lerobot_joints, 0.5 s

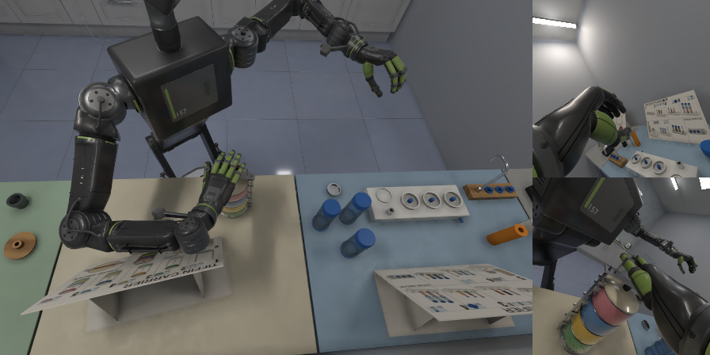R joints 56 40 -52 101 130 -86 -71, 338 -68 1054, -26 41 -87, -53 70 49, 29, tips 57 103 75, 28 141 98, 4 153 102, -19 148 93, -41 126 81. L joints 80 111 -69 128 31 -20 76, 445 434 1247, 79 -8 -60, -61 -11 -79, 29, tips 15 -24 124, 21 -69 125, 4 -68 125, -12 -70 122, -28 -71 109. Torso joints 462. Base. Camera 669 -221 1764, -34 34 -87, 62 78 7
{"right_j1.pos": 56.2, "right_j2.pos": 40.3, "right_j3.pos": -51.7, "right_j4.pos": 100.9, "right_j5.pos": 130.3, "right_j6.pos": -85.8, "right_j7.pos": -70.6, "right_grip.pos": 30, "right_thumb_x.pos": 56.6, "right_thumb_y.pos": 103.4, "right_thumb_z.pos": 74.7, "right_index_x.pos": 27.9, "right_index_y.pos": 141.0, "right_index_z.pos": 98.0, "right_middle_x.pos": 3.6, "right_middle_y.pos": 153.2, "right_middle_z.pos": 102.3, "right_ring_x.pos": -18.8, "right_ring_y.pos": 148.4, "right_ring_z.pos": 93.2, "right_little_x.pos": -41.2, "right_little_y.pos": 125.7, "right_little_z.pos": 81.1, "left_j1.pos": 80.1, "left_j2.pos": 110.9, "left_j3.pos": -69.3, "left_j4.pos": 127.9, "left_j5.pos": 31.0, "left_j6.pos": -19.9, "left_j7.pos": 75.7, "left_grip.pos": 30, "left_thumb_x.pos": 14.8, "left_thumb_y.pos": -24.5, "left_thumb_z.pos": 124.2, "left_index_x.pos": 21.1, "left_index_y.pos": -69.1, "left_index_z.pos": 125.3, "left_middle_x.pos": 3.8, "left_middle_y.pos": -68.3, "left_middle_z.pos": 124.8, "left_ring_x.pos": -12.2, "left_ring_y.pos": -69.7, "left_ring_z.pos": 121.6, "left_little_x.pos": -27.7, "left_little_y.pos": -71.4, "left_little_z.pos": 109.4, "t1.pos": 461.8, "forward.pos": 0.0, "left.pos": 0.0, "turn_left.pos": 0.0}

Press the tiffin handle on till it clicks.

{"right_j1.pos": 63.1, "right_j2.pos": 40.1, "right_j3.pos": -51.7, "right_j4.pos": 100.9, "right_j5.pos": 132.1, "right_j6.pos": -88.8, "right_j7.pos": -63.1, "right_grip.pos": 30, "right_thumb_x.pos": 55.6, "right_thumb_y.pos": 103.7, "right_thumb_z.pos": 74.8, "right_index_x.pos": 26.7, "right_index_y.pos": 143.4, "right_index_z.pos": 97.5, "right_middle_x.pos": 4.3, "right_middle_y.pos": 152.8, "right_middle_z.pos": 102.2, "right_ring_x.pos": -16.3, "right_ring_y.pos": 138.0, "right_ring_z.pos": 103.2, "right_little_x.pos": -37.7, "right_little_y.pos": 109.3, "right_little_z.pos": 97.2, "left_j1.pos": 80.1, "left_j2.pos": 110.9, "left_j3.pos": -69.2, "left_j4.pos": 128.0, "left_j5.pos": 31.0, "left_j6.pos": -20.1, "left_j7.pos": 75.7, "left_grip.pos": 30, "left_thumb_x.pos": 14.8, "left_thumb_y.pos": -25.1, "left_thumb_z.pos": 124.2, "left_index_x.pos": 21.1, "left_index_y.pos": -69.0, "left_index_z.pos": 125.3, "left_middle_x.pos": 3.8, "left_middle_y.pos": -68.4, "left_middle_z.pos": 124.7, "left_ring_x.pos": -12.7, "left_ring_y.pos": -69.9, "left_ring_z.pos": 121.1, "left_little_x.pos": -27.6, "left_little_y.pos": -71.1, "left_little_z.pos": 109.3, "t1.pos": 462.0, "forward.pos": 0.0, "left.pos": -0.1, "turn_left.pos": 0.0}
